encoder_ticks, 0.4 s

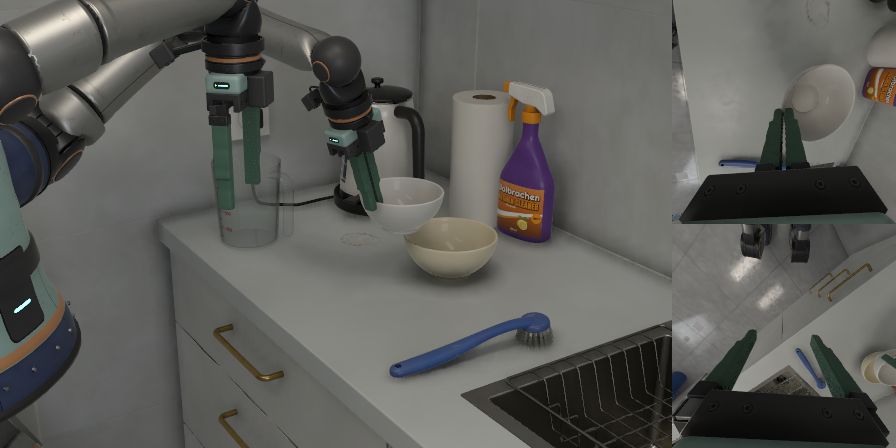R joints 133 -8 -104 57 -44 98 -117, 405 71 1072, 0 0 -100, 0 100 0, 80. L joints -40 135 38 91 105 -78 1, 499 376 955, 17 26 -95, 47 83 31, 3. Torso joints 227. Camera 769 -901 1425, -23 90 -36, 97 24 -1
3560,1960,863,2702,1547,3161,718,80,1598,3586,2481,3085,3242,1155,2059,3,227

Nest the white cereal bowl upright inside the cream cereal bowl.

3560,1961,864,2703,1548,3161,718,80,1487,3634,2497,2867,3255,1191,1925,0,227
